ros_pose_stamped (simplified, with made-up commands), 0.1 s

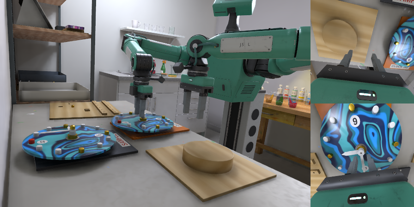R 562 16 72, -1 0 -100, -6 100 0, 29. L 496 273 135, 0 0 -100, 0 -100 0, 60. Base. Camera 962 800 292, -51 -84 -19, -86 50 8
right_pose: {position: {x: 0.5620, y: 0.0158, z: 0.0722}, orientation: {x: 0.031, y: -1.000, z: 0.000, w: 0.004}}
right_gripper: {position: 0.0292}
left_pose: {position: {x: 0.4959, y: 0.2729, z: 0.1351}, orientation: {x: 1.000, y: -0.001, z: -0.002, w: 0.001}}
left_gripper: {position: 0.0604}
base: {forward: 0.0000, left: 0.0000, turn_left: 0.000}

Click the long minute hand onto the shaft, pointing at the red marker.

right_pose: {position: {x: 0.5588, y: 0.0158, z: 0.0733}, orientation: {x: 0.031, y: -1.000, z: 0.000, w: 0.003}}
left_pose: {position: {x: 0.4957, y: 0.2730, z: 0.1352}, orientation: {x: 1.000, y: -0.001, z: -0.002, w: 0.000}}
base: {forward: 0.0002, left: -0.0001, turn_left: 0.000}
